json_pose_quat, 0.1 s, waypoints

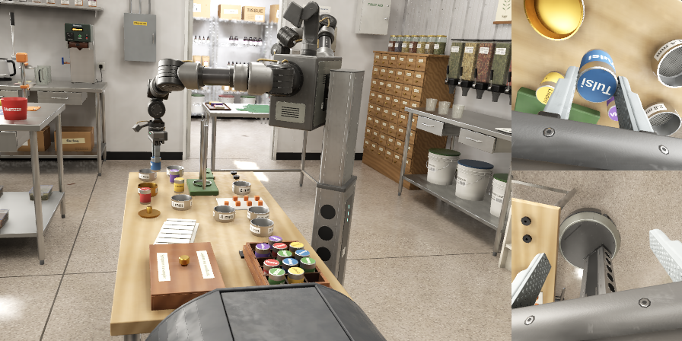R 319 -382 383, 0 0 -100, -48 -88 0, 110. L 598 247 134, 1 0 -100, 73 -69 0, 40. Base. Camera -540 1820 625, 38 -89 -26, -91 -41 6
{"right": {"position": [0.319, -0.382, 0.383], "rotation": [0.001, -0.969, 0.247, 0.001], "gripper": 0.110}, "left": {"position": [0.598, 0.247, 0.134], "rotation": [0.000, -0.918, -0.396, -0.004], "gripper": 0.040}, "base": [0.000, 0.000, 0.000]}

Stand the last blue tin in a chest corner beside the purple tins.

{"right": {"position": [0.319, -0.381, 0.383], "rotation": [0.000, -0.970, 0.244, 0.003]}, "left": {"position": [0.573, 0.269, 0.143], "rotation": [0.002, -0.922, -0.386, 0.000], "gripper": 0.033}}
